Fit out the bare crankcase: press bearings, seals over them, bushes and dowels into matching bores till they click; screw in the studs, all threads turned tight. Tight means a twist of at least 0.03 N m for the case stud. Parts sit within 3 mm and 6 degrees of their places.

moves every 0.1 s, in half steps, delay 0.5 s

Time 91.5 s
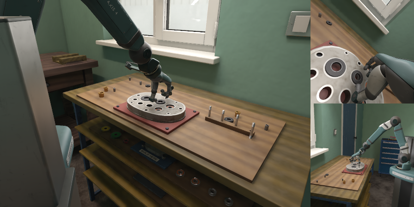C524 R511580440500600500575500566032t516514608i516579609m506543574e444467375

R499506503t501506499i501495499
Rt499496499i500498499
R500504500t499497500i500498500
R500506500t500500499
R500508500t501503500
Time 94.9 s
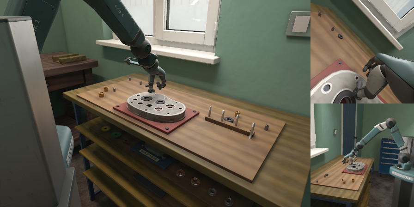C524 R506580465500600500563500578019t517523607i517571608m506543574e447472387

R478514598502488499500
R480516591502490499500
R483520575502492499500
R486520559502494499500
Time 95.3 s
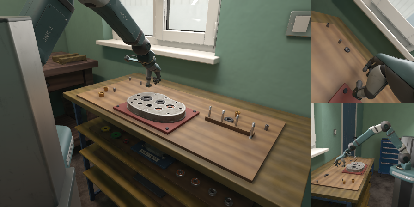C524 R501582488500600499553501585019t517523607i517571608m506543574e450480400

R491518537
R496514518
R498508507
hold
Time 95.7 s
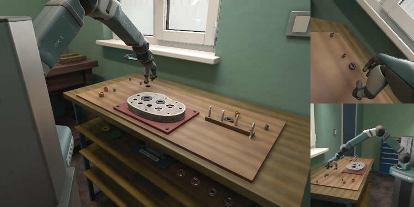C524 R497585509500600499546501589019t517523607i517571608m506543574e451491413

hold
R499498498500500500500
R498500501
R496508501
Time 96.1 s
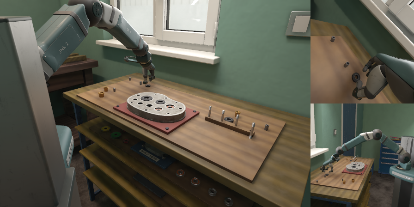C524 R495588518500600500543500590019t517523607i517571608m506543574e452498418

R496516501
R498518501
R498516501
R498512501
R500508500
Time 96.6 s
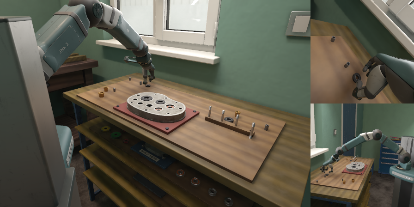C524 R495589518500600500543500590019t517523607i517571608m506543574e452498419

hold
hold
R500500500
hold
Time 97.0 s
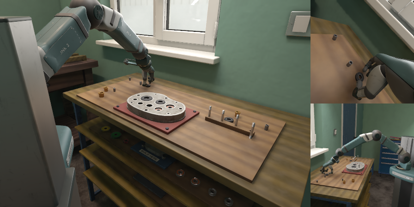C524 R494592519500600500543500590019t517523607i517571608m506543574e452499420

Rt500504500i501495500
hold
Ri501495500
Rt500503500i500495500
Ri500495500
Rt500499499i500498499
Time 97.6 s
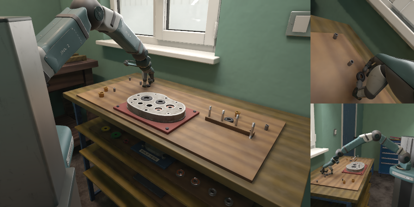C524 R494593519500600500543500590019t517523607i517571608m506543574e452500420

Rt500502498i500497498m500500497
hold
Rt501505499i501496499m500500497
Rm500500497
Rm500500497
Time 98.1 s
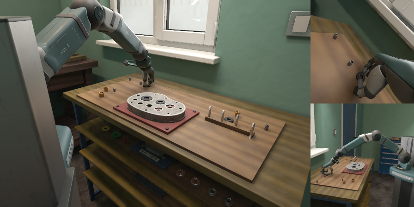C524 R494593519500600500543500590013t517526607i517565609m506543574e452500420

R500498500m500500497
R500496500
R500490500t500503498m500500497
R501484497
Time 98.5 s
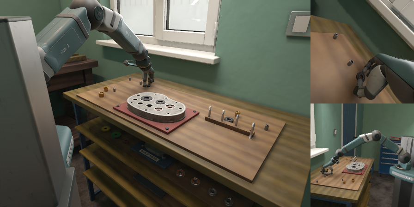C524 R494593519500600500543500590013t517526607i517565608m506543571e452500420

R501474485
R505468465500502500500m500501498
R510464435500506500500
R513468411500508500500
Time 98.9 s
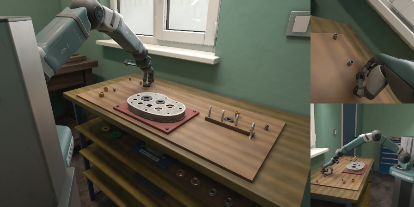C524 R494593519500600500543500590013t518526607i518565608m506543568e452500420

R516472396500510500500
R516478391498512501500
R518484391498514501500
R518486391498514501500
